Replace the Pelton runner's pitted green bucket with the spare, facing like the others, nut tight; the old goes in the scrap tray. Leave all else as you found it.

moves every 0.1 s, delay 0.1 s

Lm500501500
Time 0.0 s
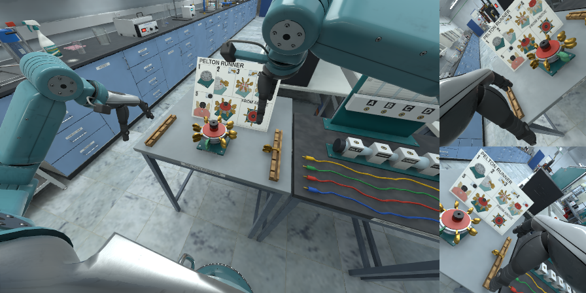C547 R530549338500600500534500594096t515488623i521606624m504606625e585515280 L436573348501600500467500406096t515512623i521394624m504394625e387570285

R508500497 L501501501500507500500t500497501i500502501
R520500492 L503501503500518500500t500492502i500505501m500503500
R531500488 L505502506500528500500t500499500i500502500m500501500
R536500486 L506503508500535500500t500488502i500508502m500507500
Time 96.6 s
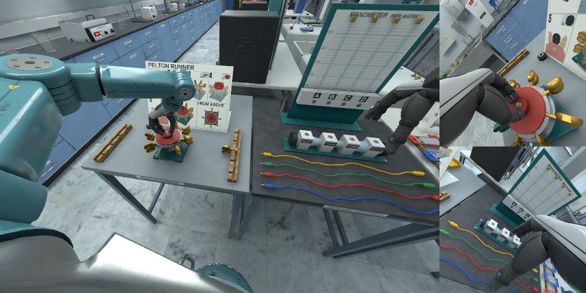C547 R590549315500600500534500594096t515488623i521606624m504606625e628524239 L449593365500600500599500511022t515472624i521434625m504435625e423526324

L500499500500475500500
L500499500500483500500
L500500500500485500500e507502502
L500501500500485500500e509498502
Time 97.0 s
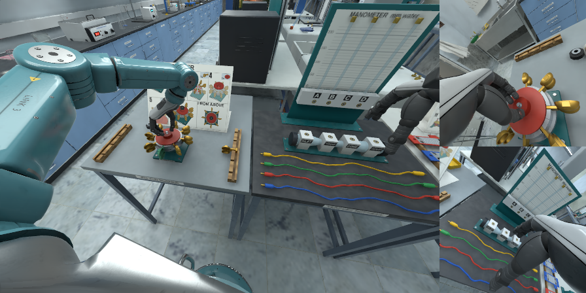C547 R590549315500600500534500594096t515488623i521606624m504606625e628525239 L449593365500600500590500544022t515472624i521434625m504435625e427525325

L501501500500485500500e510494501
L501500499500486500500e518482502
L500498500500490500500e515481500
L499495501
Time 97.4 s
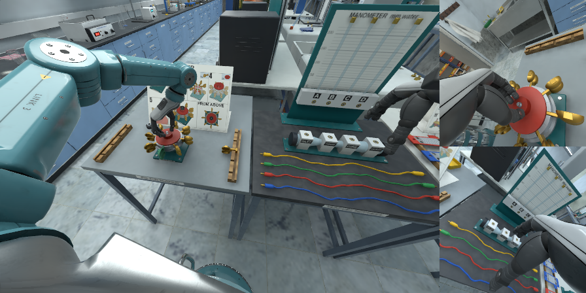C547 R590549315500600500534500594096t515488623i521606624m504606625e628525239 L450593365500600500577500564022t515472624i521434625m504435625e433520326

L499497500500499500500
hold
hold
hold
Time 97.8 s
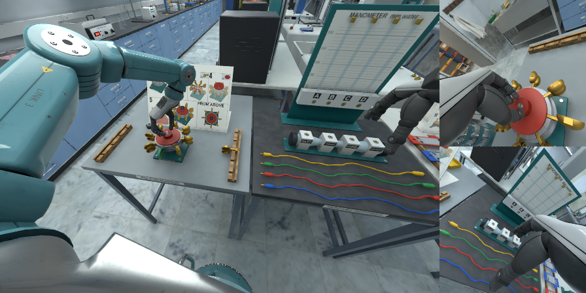C547 R590549315500600500534500594096t515488623i521606624m504606625e628525240 L449592365500600500575500566022t515472624i521434625m504435625e433520326

L500502500
L500504500
hold
hold
hold
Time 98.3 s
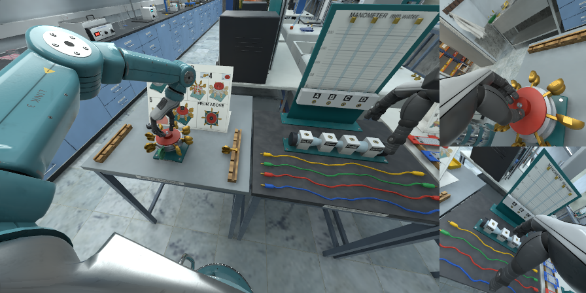C547 R590549315500600500534500594096t515488623i521606624m504606625e628525239 L449593365500600500575500566022t515472624i521434625m504435625e433520326

Lt500506500i500494500m500494500
Lt500508500i500492500m500491500
hold
hold
hold
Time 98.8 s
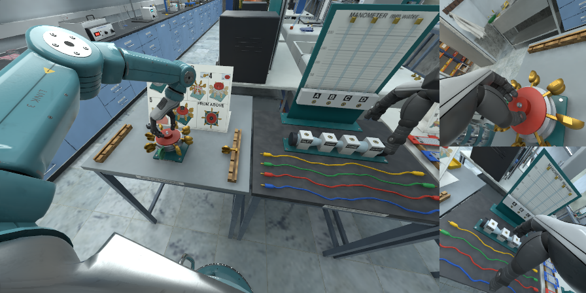C547 R590549315500600500534500594096t515488623i521606624m504606625e628525240 L449593365500600500575500566036t515479624i521427625m504427625e433520326

hold
L500500500500513500500t500501500i500499500
L500500500500536500500e491486496
L500500500500553500500e479486493
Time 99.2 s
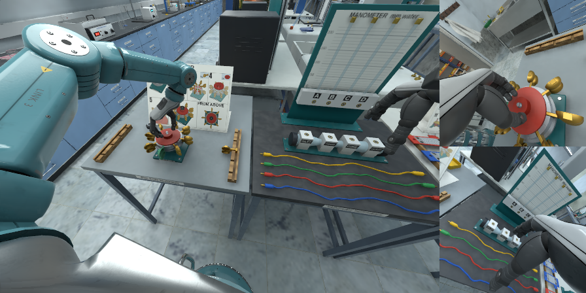C547 R590549315500600500534500594096t515488623i521606624m504606625e628525239 L449593365500600500584500555039t515480624i521426625m504426625e433520326

L499501499499559500500e467495491
L500501500500560499500e458505489
L500501501500560499500e452510485
Re500500500 L501500500500560500500e449515480
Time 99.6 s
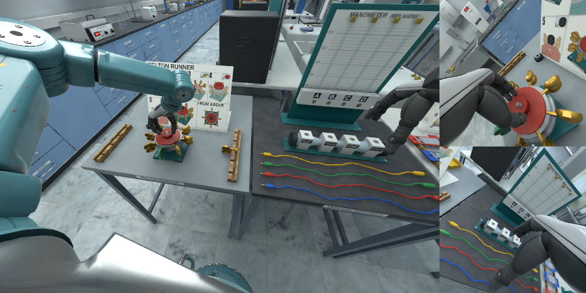C547 R590549315500600500534500594096t515488623i521606624m504606625e628525239 L449593365500600500593500463039t515480624i521426625m504426625e415518320

L500500500500559500500
L500501500500559499500e449519468
L500500500500560499500
L499501499500558500500
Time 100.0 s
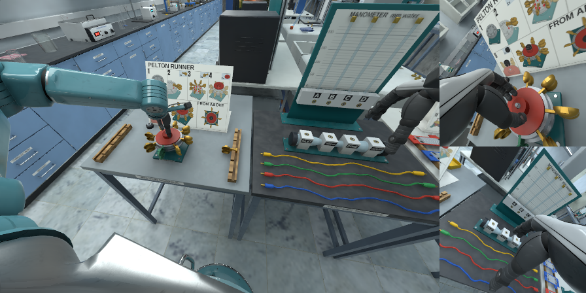C547 R590548315500600500534500594096t515488623i521606624m504606625e628524239 L450593365500600499532499405040t515480624i521426625m504426625e395525308

L499500500500554499500
L499501500500550499500e476507474
L499501501500544499500
L499500501500540499500
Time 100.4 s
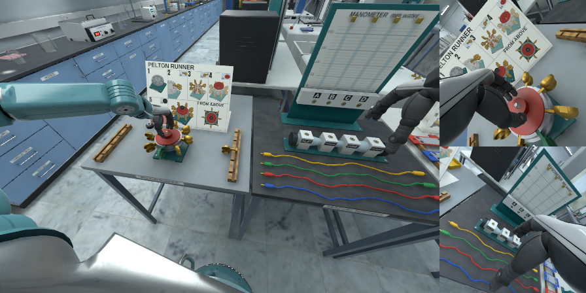C547 R590549315500600500534500594096t515488623i521606624m504606625e628525240 L450593365499600500460500408040t515480624i521426625m504426625e385529298

L499501501499538499500
L499500501500537500500
L499500501500537500500e506505507
L500500501500538500500t500499500i500502500m500501500e509509511
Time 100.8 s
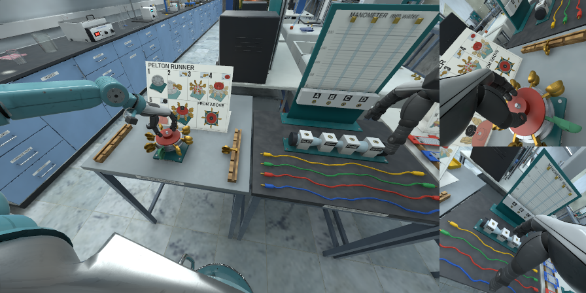C547 R590549315500600500534500594096t515488623i521606624m504606625e628525240 L449593365499600500419499441040t515480624i521426625m504426625e385530298

L501500500500534499500t500495500i500505500m500504500
L501500500500528499500i500505500
L501499500500518499500t500496500i500505500m500504500
L501500500500508500500t500497500i500505500m500504500
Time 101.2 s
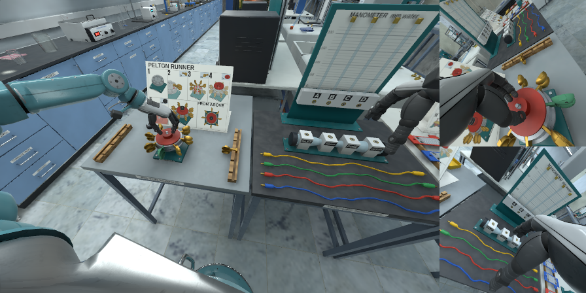C547 R590549315500600500534500594096t515488623i521606624m504606625e628525240 L450593365501600500403501478030t515476624i521431626m504430625e389532303

Lt500497500m500504500
Lt500497500m500503500
Li500503500m500501500
L500500500500497500500t500499500i500499500
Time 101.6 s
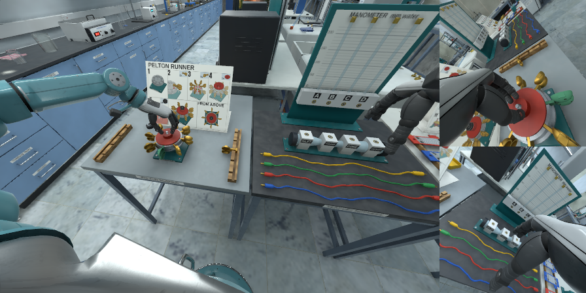C547 R590549315500600500534500594096t515488623i521606624m504606625e628525240 L449593365500600500402500479024t515473624i521435626m504434625e389532303

L500500500500489500500
L499500500500478500500t500502500i500496500m500497500
L499500500500468501500
L500500500500462501500t500503500i500497500
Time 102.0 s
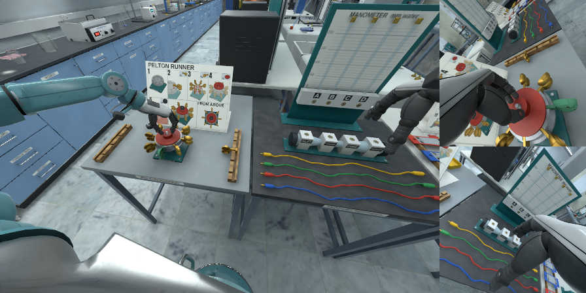C547 R590549315500600500534500594096t515488623i521606624m504606625e628525240 L449593365499600500412499452027t515474624i521432626m504432625e386532299

L502500500500461500500t500504500i500497500m500497500
L502500500501461499500t500501500i500499500m500499500
L501500500501459500500t500504500i500496500m500496500
L500500501500457500500t500501500i500499500m500499500
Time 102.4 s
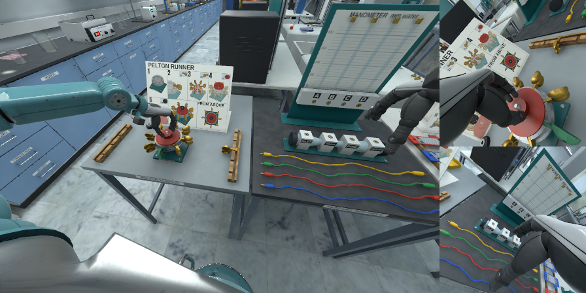C547 R590549315500600500534500594096t515488623i521606624m504606625e628525240 L450594365499600500445499417032t515476624i521430626m504430625e384532297

L500499502501456500500t500505500i500495500m500495500
L501500502501455500500t500501500i500499500m500499500e516494520
L501500501501456500500t500505500i500495500m500495500
L501501501501459500500t500501500i499500500m500500501
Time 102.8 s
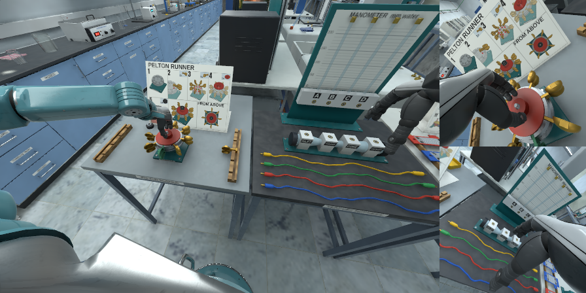C547 R590549315500600500534500594096t515488623i521606624m504606625e628525240 L450593365500600500505500400039t515480624i521426626m504426625e388531302

L500505500500469500500t500504500i500497500m500497500
L500510500500482501500
L500510500500492501500
hold
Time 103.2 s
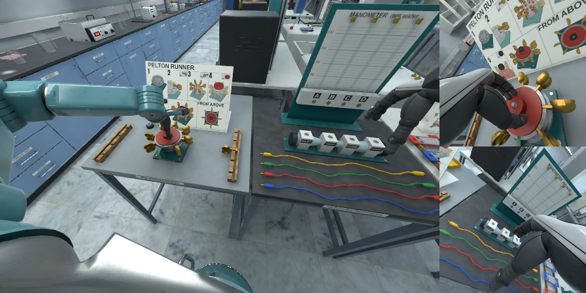C547 R590549315500600500534500594096t515488623i521606624m504606625e628525240 L450596365500600501542501409045t515483624i521423626m504423625e396531310

hold
hold
L500501500
L500502500
L500503500
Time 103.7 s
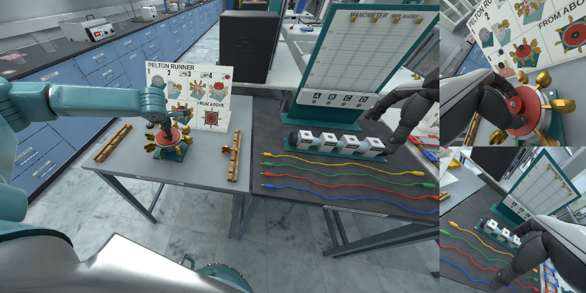C547 R590549315500600500534500594096t515488623i521606624m504606625e628525240 L450597366500600501542501409046t515484624i521423626m504423625e397531311

L500503500
L500504500
L500500500i500499500
hold
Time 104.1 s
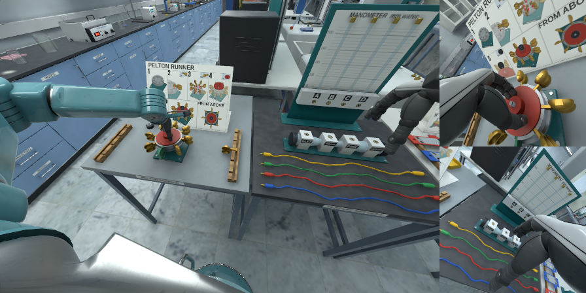C547 R590549315500600500534500594096t515488623i521606624m504606625e628525240 L450597366500600501542501409046t515484624i521422626m504423625e397531311

hold
hold
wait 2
L499499500499500500500
Lt500497500i500503500m500503500
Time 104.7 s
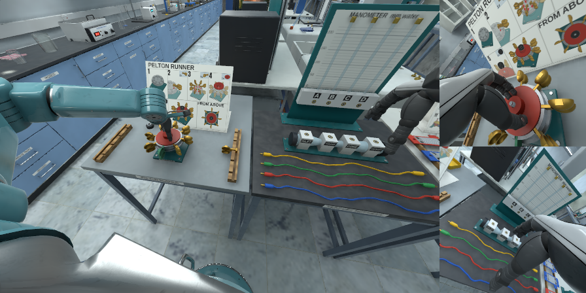C547 R590549315500600500534500594096t515488623i521606624m504606625e628525240 L450597366500600501542501409047t515484624i521422626m504423625e397531311

L499499500499501499500t500492500i500509500m500508500
Lt500488500i500512500m500512500
L500500500500500500500t500495500i500505500m500504500
Lt501493499i500504499m500501499
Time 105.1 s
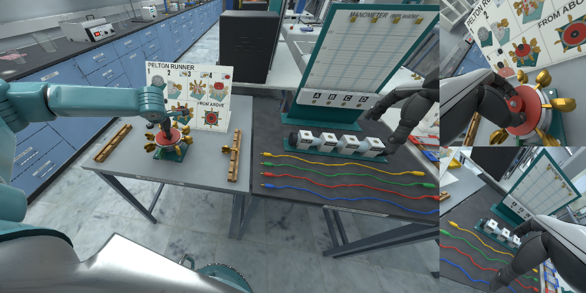C547 R590549315500600500534500594096t515488623i521606624m504606625e628525240 L450597365501600499542499409033t515478624i521430626m504430625e396531310

Lt501486496i499508497m500503498
Lt502482495i499511497m500506498
Lt501486497i499509498m501505499
Lt501489498m501506499
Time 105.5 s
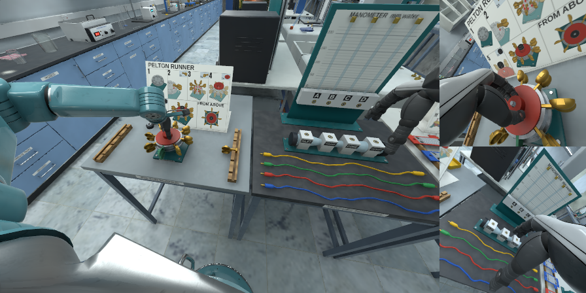C547 R590549315500600500534500594096t515488623i521606624m504606625e628525240 L450597365500600499542499409029t515475624i521431625m504430625e396531310

hold
Li500508498
hold
L500495500
L500487500
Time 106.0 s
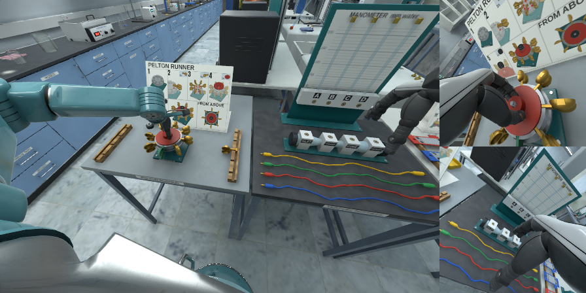C547 R590549315500600500534500594096t515488623i521606624m504606625e628525240 L450597365500600499542499409029t515476624i521432625m504431625e396531310

L500479500t501486497i499508498
L499475500
L490477504500501500500t501484496i499509498
L473486510500503500500t501482495i499511497m500506498
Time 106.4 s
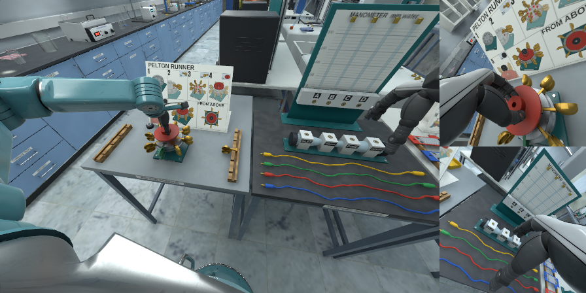C547 R590549315500600500534500594096t515488623i521606624m504606625e628525240 L449588366500600499542499409029t515475624i521432625m504431625e394529308

L459493516500504500500m500507498
L451499518500504500500
L450501518500505500500
L450502518500505500500
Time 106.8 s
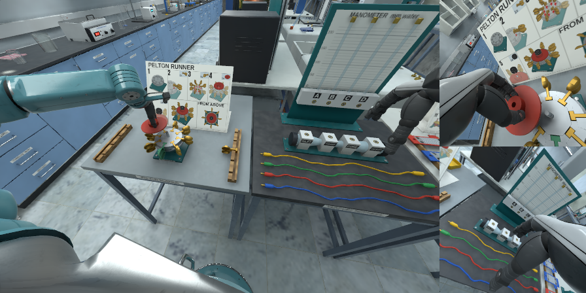C547 R590549315500600500534500594096t515488623i521606624m504606625e628525239 L435586371500600499537499407028t515475624i521432625m504431625e388530301

L450502519500505500500
L450503518501505500500
L457513515501504500500
L470530511
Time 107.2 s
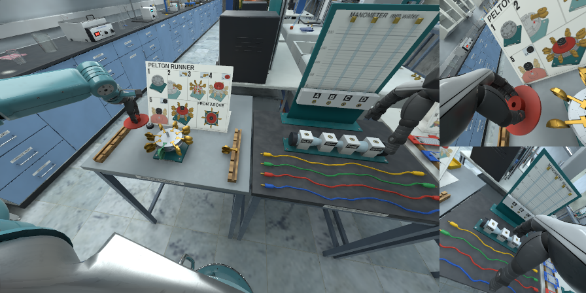C547 R590549315500600500534500594096t515488623i521606624m504606625e628525239 L414587379500600499530499405028t515475624i521432625m504431625e382533294

L484544506500501500500e502504504
L495551502e505504507
L499547500
L501541499
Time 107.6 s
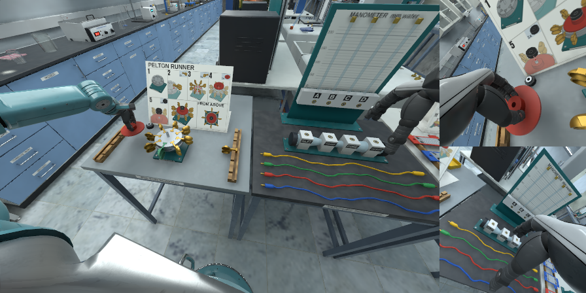C547 R590549315500600500534500594096t515488623i521606624m504606625e628525239 L405606382501600499528499404028t515475624i521432625m504431625e383535296

L501530499
L501519499
L500510499
hold
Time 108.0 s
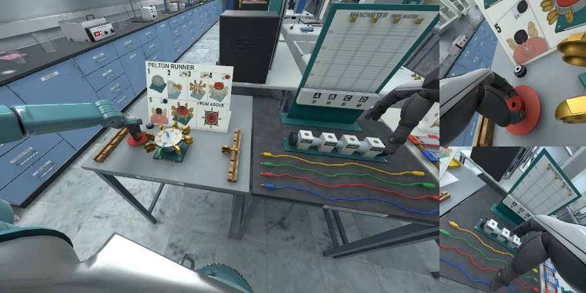C547 R590549315500600500534500594096t515488623i521606624m504606625e628525239 L405617382501600499528499404028t515475624i521432625m504431625e385537298

hold
L500500500
hold
Lt501486497i500508498m500505498
Lt500495499i500503499m500502499
Lt500501500i500499500m500499500
Lt500501500i500499500m500499500
Lt500502500i500498500m500498500
Lt500502500i500498500m500498500
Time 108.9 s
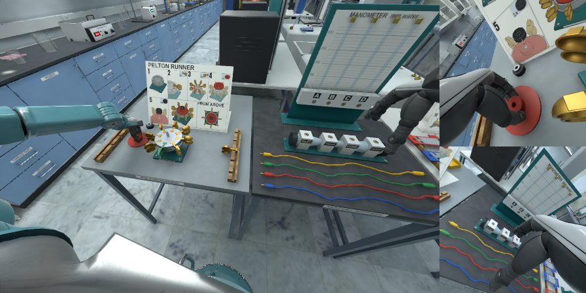C547 R590549315500600500534500594096t515488623i521606624m504606625e628525240 L405618382501600499528499404033t515478624i521430625m504429625e385538298

Lt500504500i500496500m500496500
Lt500503500
hold
Li500499500
L500498500
L501489499
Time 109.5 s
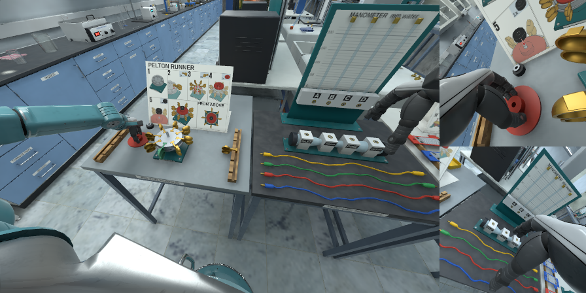C547 R590549315500600500534500594096t515488623i521606624m504606625e628525240 L405618382501600499528499404040t515481624i521426625m504425625e385538298

L503477498500498500500t500498500i500502500m501503500
L508465494500494500500t501495500i500503500m501502500
L512459490500490500500t500498500i500502500m500502500
L517460485500487501500t500498500i500501500m500501500
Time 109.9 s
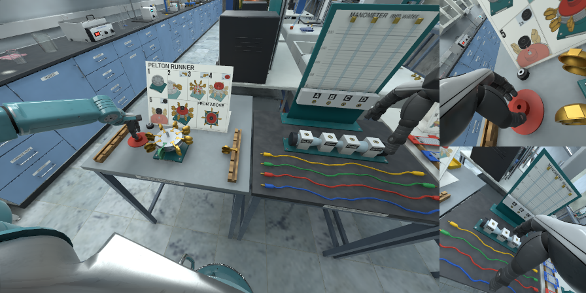C547 R590549315500600500534500594096t515488623i521606624m504606625e628525240 L407609381501600499532499405036t515479624i521428625m504427625e383536296

L520466482500484501500t500493499i500505499m500503499
L523474480500482500500t500497500i500503500m500504500
L525482479499481500500t500495499i500503499m500502499e507492511
L526490478499480500500t500501501i500500501m500501501
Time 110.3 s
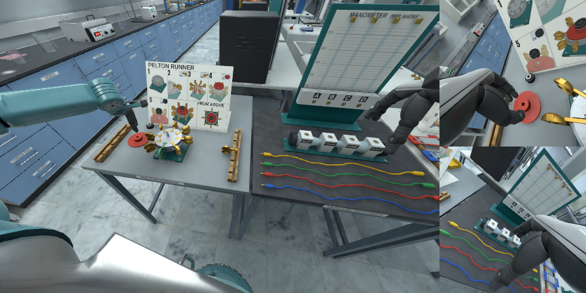C547 R590549315500600500534500594096t515488623i521606624m504606625e628525240 L415595374500600500552500414028t515473624i521431625m504430625e382534295

L525495478499480501500t500498500i500501500m500501500
L525499478499480501500t501491498i500506499m500503499
L525500478499481500500t500502500i500499500m500501500
L526501478500481500500i500498501
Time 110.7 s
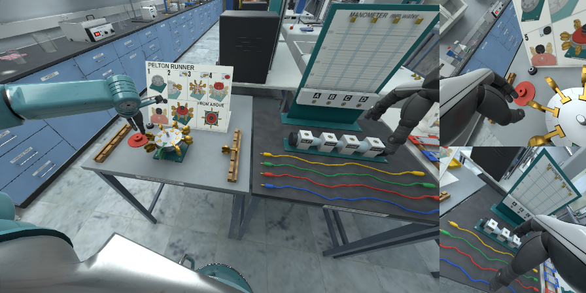C547 R590549315500600500534500594096t515488623i521606624m504606625e628525240 L426592363500600500576500435020t516469623i521435624m504432624e389531303

L525501478500480500500
L525500478499480500500
L525500478499481500500e524496520
L525500479499482501500e524494519
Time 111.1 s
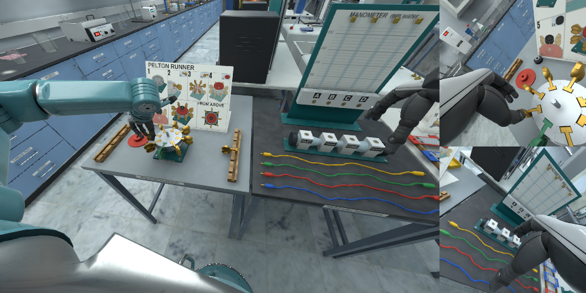C547 R590549315500600500534500594096t515488623i521606624m504606625e628525240 L437592354501600500591499459028t515475624i521432626m504432625e398531311

L523500480499482501500e523493517
L518501484499485500500e520491513
L512501489500490500500e513494508
L506501494500495500500e507497504
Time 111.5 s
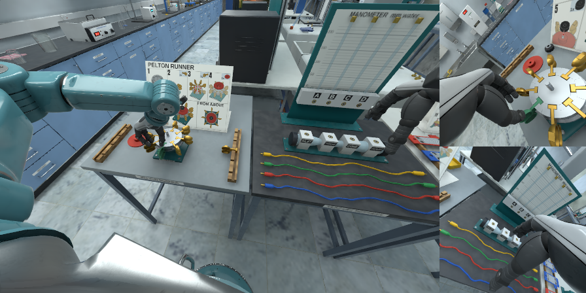C547 R590549315500600500534500594096t515488623i521606624m504606625e628524239 L445592347500600500598500479028t515475624i521432626m504432625e404528316

hold
hold
hold
hold
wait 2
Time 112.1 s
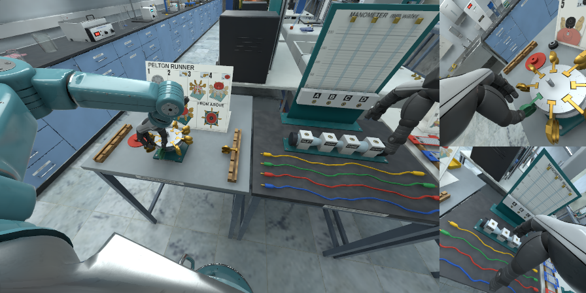C547 R590549315500600500534500594096t515488623i521606624m504606625e628525240 L446592345500600500599500484028t515475624i521432626m504432625e406527317

L501500501
hold
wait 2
L500508500e502498501
L501516499e503498502
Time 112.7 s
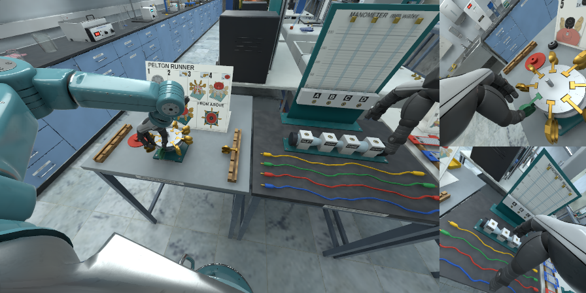C547 R590549315500600500534500594096t515488623i521606624m504606625e628525240 L446592346500600500599500483028t515475624i521432626m504432625e407527317

L500518500e505502503
L500517500e502504502
L500516500e503506502
L500514499e501505501
